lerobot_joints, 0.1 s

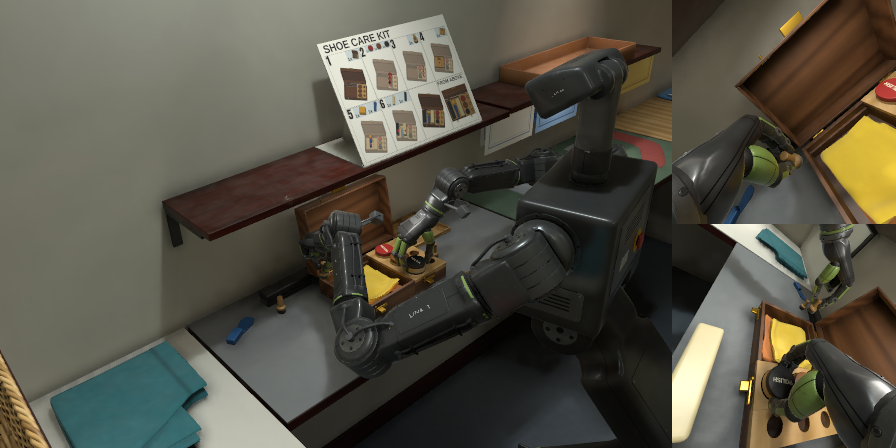R joints 58 45 -68 117 61 -62 14, 432 -80 67, 0 0 -100, 59 81 0, 43, tips 15 17 124, 23 75 125, 6 74 125, -10 43 56, -22 42 51. L joints 51 32 -48 100 37 -70 30, 578 110 111, 16 -7 -98, -92 34 -17, 5, tips 15 -36 124, 24 -57 125, 6 -54 125, -10 -43 56, -22 -42 51. Torso joints 392. Base. Camera -245 1056 913, 56 -68 -48, -79 -60 -6
{"right_j1.pos": 57.8, "right_j2.pos": 45.1, "right_j3.pos": -68.3, "right_j4.pos": 116.7, "right_j5.pos": 60.9, "right_j6.pos": -61.6, "right_j7.pos": 13.7, "right_grip.pos": 44, "right_thumb_x.pos": 15.1, "right_thumb_y.pos": 16.9, "right_thumb_z.pos": 124.4, "right_index_x.pos": 23.4, "right_index_y.pos": 75.0, "right_index_z.pos": 125.1, "right_middle_x.pos": 6.3, "right_middle_y.pos": 73.8, "right_middle_z.pos": 125.1, "right_ring_x.pos": -10.0, "right_ring_y.pos": 43.1, "right_ring_z.pos": 55.6, "right_little_x.pos": -21.7, "right_little_y.pos": 41.5, "right_little_z.pos": 51.2, "left_j1.pos": 51.3, "left_j2.pos": 32.0, "left_j3.pos": -48.0, "left_j4.pos": 100.5, "left_j5.pos": 37.3, "left_j6.pos": -69.9, "left_j7.pos": 29.6, "left_grip.pos": 5, "left_thumb_x.pos": 15.2, "left_thumb_y.pos": -35.9, "left_thumb_z.pos": 124.2, "left_index_x.pos": 24.1, "left_index_y.pos": -57.2, "left_index_z.pos": 125.2, "left_middle_x.pos": 5.7, "left_middle_y.pos": -54.5, "left_middle_z.pos": 125.2, "left_ring_x.pos": -10.3, "left_ring_y.pos": -42.8, "left_ring_z.pos": 56.1, "left_little_x.pos": -22.1, "left_little_y.pos": -41.9, "left_little_z.pos": 50.6, "t1.pos": 392.0, "forward.pos": 0.0, "left.pos": 0.0, "turn_left.pos": 0.0}

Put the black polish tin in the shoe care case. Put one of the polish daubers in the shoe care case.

{"right_j1.pos": 57.7, "right_j2.pos": 45.0, "right_j3.pos": -68.4, "right_j4.pos": 116.4, "right_j5.pos": 60.8, "right_j6.pos": -61.4, "right_j7.pos": 13.4, "right_grip.pos": 29, "right_thumb_x.pos": 16.0, "right_thumb_y.pos": 34.3, "right_thumb_z.pos": 121.5, "right_index_x.pos": 22.4, "right_index_y.pos": 65.9, "right_index_z.pos": 123.4, "right_middle_x.pos": 6.3, "right_middle_y.pos": 65.7, "right_middle_z.pos": 122.6, "right_ring_x.pos": -10.1, "right_ring_y.pos": 43.4, "right_ring_z.pos": 55.4, "right_little_x.pos": -21.2, "right_little_y.pos": 41.0, "right_little_z.pos": 52.0, "left_j1.pos": 51.3, "left_j2.pos": 32.0, "left_j3.pos": -48.0, "left_j4.pos": 100.5, "left_j5.pos": 37.3, "left_j6.pos": -69.9, "left_j7.pos": 29.6, "left_grip.pos": 0, "left_thumb_x.pos": 16.5, "left_thumb_y.pos": -46.8, "left_thumb_z.pos": 121.0, "left_index_x.pos": 22.5, "left_index_y.pos": -50.1, "left_index_z.pos": 122.6, "left_middle_x.pos": 5.6, "left_middle_y.pos": -51.1, "left_middle_z.pos": 123.7, "left_ring_x.pos": -10.6, "left_ring_y.pos": -42.2, "left_ring_z.pos": 56.0, "left_little_x.pos": -21.7, "left_little_y.pos": -41.9, "left_little_z.pos": 50.5, "t1.pos": 392.0, "forward.pos": 0.0, "left.pos": 0.0, "turn_left.pos": 0.0}
